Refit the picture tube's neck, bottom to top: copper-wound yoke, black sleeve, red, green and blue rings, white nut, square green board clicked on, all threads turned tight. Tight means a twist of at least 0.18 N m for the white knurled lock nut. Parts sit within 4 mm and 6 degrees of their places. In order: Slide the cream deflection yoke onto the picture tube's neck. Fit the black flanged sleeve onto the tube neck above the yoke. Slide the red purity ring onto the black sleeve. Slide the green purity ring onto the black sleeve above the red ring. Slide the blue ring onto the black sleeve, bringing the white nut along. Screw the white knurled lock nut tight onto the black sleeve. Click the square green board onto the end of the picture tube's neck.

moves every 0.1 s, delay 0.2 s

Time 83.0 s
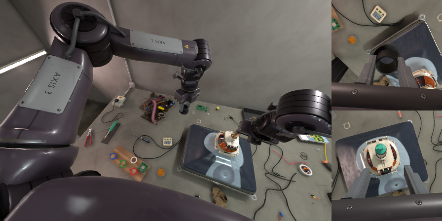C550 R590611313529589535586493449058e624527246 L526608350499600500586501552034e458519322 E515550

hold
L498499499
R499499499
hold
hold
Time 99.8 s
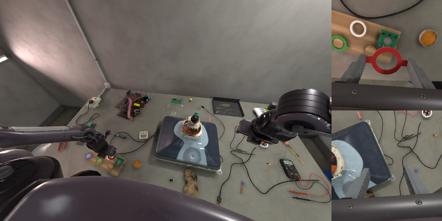C550 R591611314529589535586492449058e625527246 L414682315501600501598500481071e378556281 E515550

L537464515
L538466515
L539467515e513501527
L540468515e518500532
L542470514
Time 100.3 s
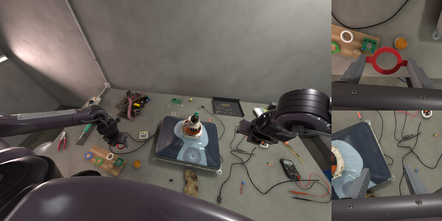C550 R591611314529589535586492449058e625527246 L435662324501600500598499482071e380556286 E515550

L543471513
L544472514
L544473513e533490537
L545474513e538479538
Re500501502 L545475513e542472534
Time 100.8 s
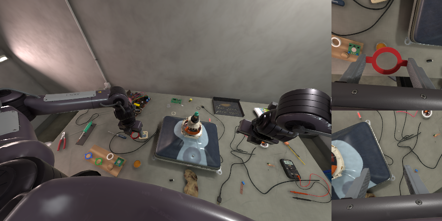C550 R591611314529589535586492449058e625527246 L455647332500600500598500481071e391556304 E515550

L546476512e543469529
L546477512e546467524
L547478511e551469520
L547479511e549475515
L547480511e550477510
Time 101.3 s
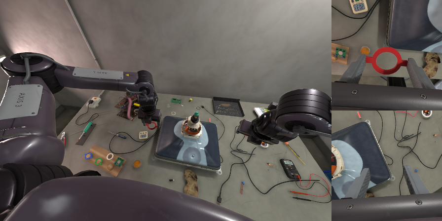C550 R590611313529589535586492449058e625528245 L483633340500600500598500482071e414540320 E515550

L547482511e550483507
L548482510500500500500
L549483509
L549485509e553490497
L549486509e555489492
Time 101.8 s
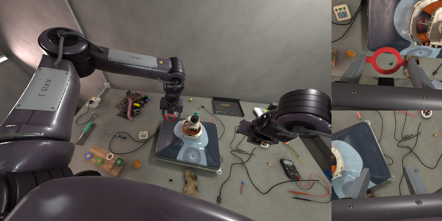C550 R590611313529589535586493449058e624527246 L508623346500600500598500482071e441529326 E515550

L549486509
L547488508
L543490507
L532495505
L517503503
